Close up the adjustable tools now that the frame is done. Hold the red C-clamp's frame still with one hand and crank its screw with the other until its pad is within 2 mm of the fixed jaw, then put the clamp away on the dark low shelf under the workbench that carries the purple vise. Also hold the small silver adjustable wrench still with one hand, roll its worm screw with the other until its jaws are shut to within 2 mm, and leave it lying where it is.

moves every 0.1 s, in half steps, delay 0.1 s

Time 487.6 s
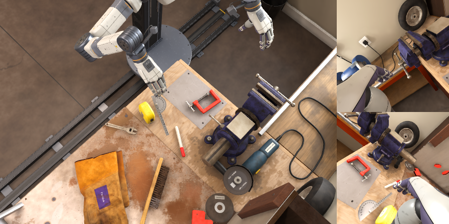C569 R497808402500600500573500431096t515488623i521606624m504606625r487607622l472604602e429819444 L593785441500600500427500569096t515512623i521394624m504394625r487393622l472396602e603759533

hold
R500496500 L500496500
R500484500e500484500 L500484500e500484500
R500468500e500468500 L500468500e500468500
R500452500e500452500 L500452500e500452500
R500442500e497442499 L498442501e496448500
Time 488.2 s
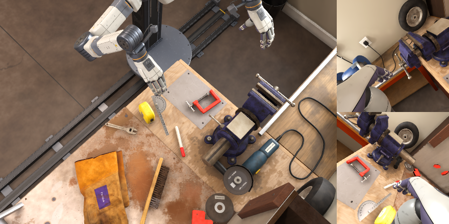C569 R497805402500600500573500431096t515488623i521606624m504606625r487607622l472604602e428816444 L593782440500600500427500569096t515512623i521394624m504394625r487393622l472396602e603756533

R500444500e497442499 L500444500e496448500
R500448500e497448499 L500448500e497452499
R500454500e500454500 L502454499e500454500
R500456500e500456500 L500454500e502454499
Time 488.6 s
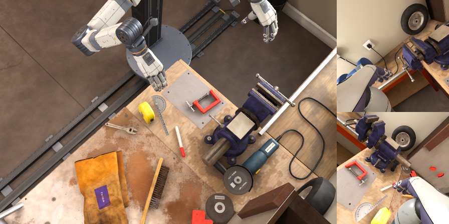C569 R497795402500600500573500431096t515488623i521606624m504606625r487607622l472604602e428805444 L593772441500600500427500569096t515512623i521394624m504394625r487393622l472396602e602747533

R500454500e500456500 L500454500e502454499
R500452500e500452500 L500450500e500452500
R500452500e500454500 L500454500e500452500
R500462500e503464501 L500462500e504456500
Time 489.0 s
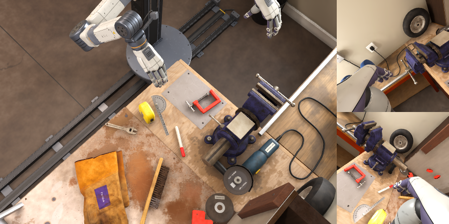C569 R497787402500600500573500431096t515488623i521606624m504606625r487607622l472604602e428796444 L593764440500600500427500569096t515512623i521394624m504394625r487393622l472396602e602738533

R500478500e503480501 L500478500e507468501
hold
hold
hold
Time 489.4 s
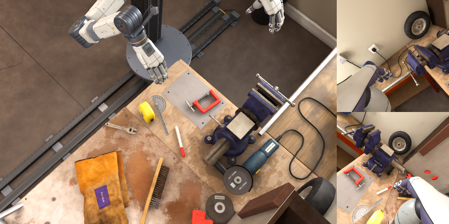C569 R497781402500600500573500431096t515488623i521606624m504606625r487607622l472604602e429791444 L593758441500600500427500569096t515512623i521394624m504394625r487393622l472396602e603731533

hold
hold
B500499500
B500494500
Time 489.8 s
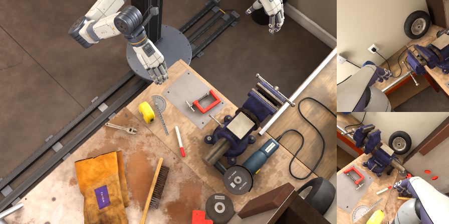C569 R497781402500600500573500431096t515488623i521606624m504606625r487607622l472604602e428791444 L593758440500600500427500569096t515512623i521394624m504394625r487393622l472396602e603732533

B500484500
B500472500
B500461500
B500451500
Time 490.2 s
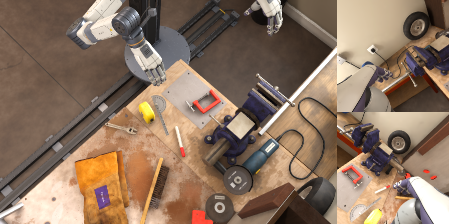C569 R494780399500600500573500431096t515488623i521606624m504606625r487607622l472604602e425791440 L590758437500600500427500569096t515512623i521394624m504394625r487393622l472396602e599732529

B500444500
B500438499
B500433499
B500430500
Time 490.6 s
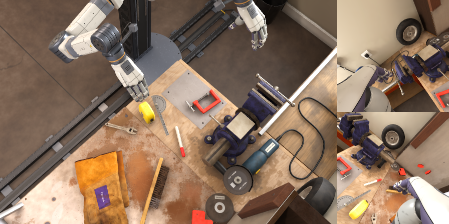C569 R478781382500600500573500431096t515488623i521606624m504606625r487607622l472604602e409791424 L574758420500600500427500569096t515512623i521394624m504394625r487393622l472396602e584732513

B500429500
B500429500
B501432500
B501437500
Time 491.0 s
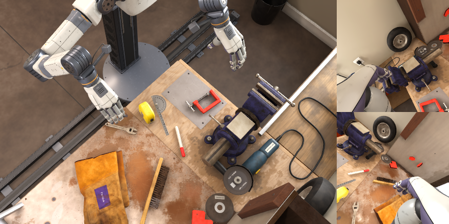C569 R457781361500600500572500431096t515488623i521606624m504606625r487607622l472604602e389791403 L553758399500600500427500569096t515512623i521394624m504394625r487393622l472396602e564732492

B500443500
B500451499
B500461499
B500471500
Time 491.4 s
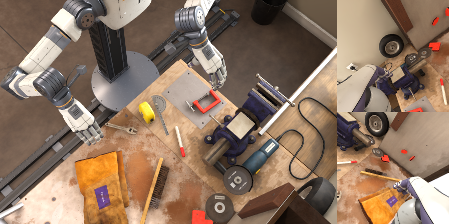C569 R441781343500600500572500431096t515488623i521606624m504606625r487607622l472604602e373791385 L537758381500600500427500569096t515512623i521394624m504394625r487393622l472396602e547732474

B500482500
hold
hold
hold
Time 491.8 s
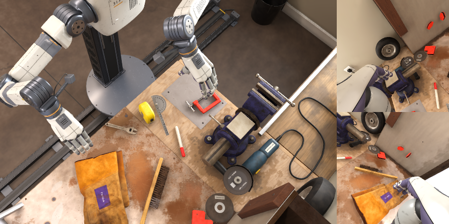C569 R434781336500600500572500431096t515488623i521606624m504606625r487607622l472604602e367791379 L530758375500600500428500569096t515512623i521394624m504394625r487393622l472396602e541732468

hold
hold
hold
hold
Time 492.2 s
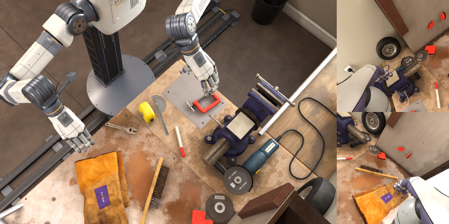C569 R435781337500600500572500431096t515488623i521606624m504606625r487607622l472604602e367791379 L531758376500600500428500569096t515512623i521394624m504394625r487393622l472396602e542732469

hold
hold
hold
hold
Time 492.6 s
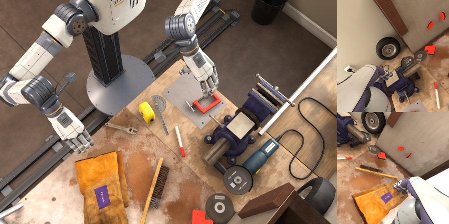C569 R435781337500600500572500431096t515488623i521606624m504606625r487607622l472604602e367791379 L531758376500600500428500569096t515512623i521394624m504394625r487393622l472396602e542732468

hold
L497500499499500503500
L495502498496498506500
L488506494494498512500
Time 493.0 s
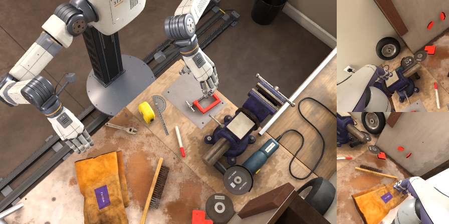C569 R435781337500600500572500431096t515488623i521606624m504606625r487607622l472604602e367791379 L531758375500600500428500569096t515512623i521394624m504394625r487393622l472396602e542732468

L480508490491496518500e505504502
L471510485488496526500e508504503
L462510485485492534500e512506506
L455510484484490541500e515510504
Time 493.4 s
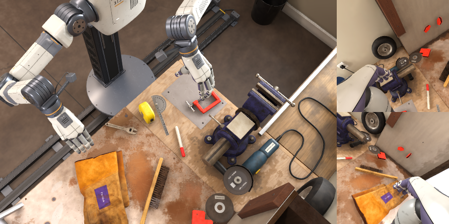C569 R435781337500600500572500431096t515488623i521606624m504606625r487607622l472604602e367791379 L527759373489599494426496567096t515512623i521394624m504394625r487393622l472396602e543733469

L449506482483488548500e516512506
L442502481483484557500e519514507
L437498484483482566500e523520507
L433490485485478571500e524520508
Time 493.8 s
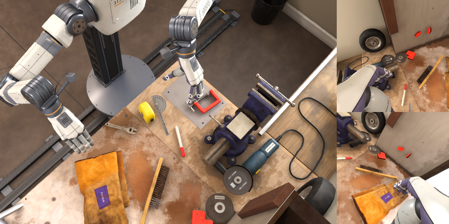C569 R435781337500600500572500431096t515488623i521606624m504606625r487607622l472604602e367791379 L516760370461590482425480563096t515512623i521394624m504394625r487393622l472396602e546735470

L432480488487474579500e525520510
L430470489493472588500e525522510
L437462493497470597500e528524511
L445452495505468602500e528526513
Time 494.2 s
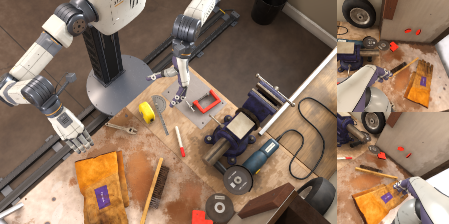C569 R435781337500600500572500431096t515488623i521606624m504606625r487607622l472604602e367791379 L502756367426558466434448554096t515512623i521394624m504394625r487393622l472396602e550739471

L453442498510466608500e529528515
L465432501518464616500e529530515
L477430502526466623500e530532517
L495428504533468628500e531536518
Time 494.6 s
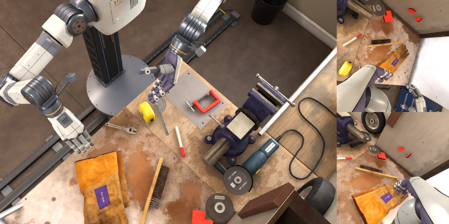C569 R435781337500600500572500431096t515488623i521606624m504606625r487607622l472604602e367791379 L492743365414502449474411539096t515512623i521394624m504394625r487393622l472396602e555743474

L512430503539470632500e531538518
L532434502546474638500e530544517
L551442500550476647500e531542523
L572456497552478650500
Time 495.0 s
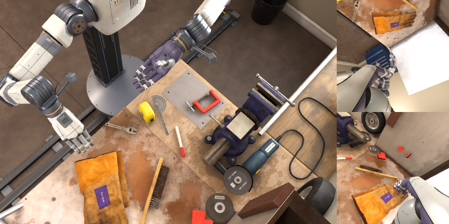C569 R435781337500600500572500431096t515488623i521606624m504606625r487607622l472604602e367791379 L493729365442458430540411520096t515512623i521394624m504394625r487393622l472396602e561750477

L590478493552478655500
L602502491549478648500
L607532491545476636500
L611556491543472628500
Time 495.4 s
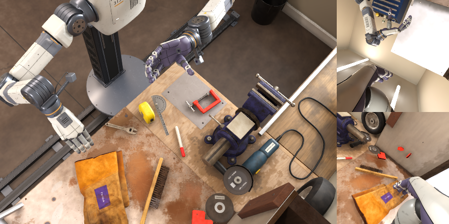C569 R435781337500600500572500431096t515488623i521606624m504606625r487607622l472604602e367791379 L512722363507462408599490512096t515512623i521394624m504394625r487393622l472396602e566759482

L607580496541468618500
L598598502540466607500e516546519
L591616510539462601500e515546522
L580628519540460594500e513542518
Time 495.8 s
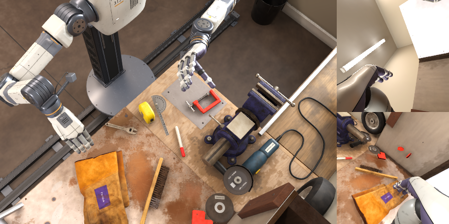C569 R435781337500600500572500431096t515488623i521606624m504606625r487607622l472604602e367791379 L534738362539509408573557537096t515512623i521394624m504394625r487393622l472396602e570768486

L568640532542460588500e511540519
L556640542542460579500e510534522
L542640551544460572500e506536517
L530634559542460564500e507532519
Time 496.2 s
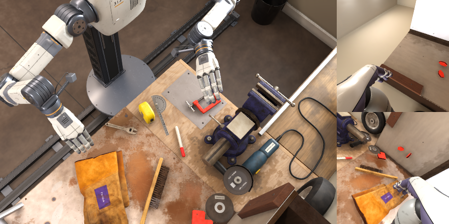C569 R435781337500600500572500431096t515488623i521606624m504606625r487607622l472604602e367791379 L547765368540557428520571567096t515512623i521394624m504394625r487393622l472396602e572776490

L520628566541462558500
L512622572540462552500
L506604573539464545500
L500596573536468538500
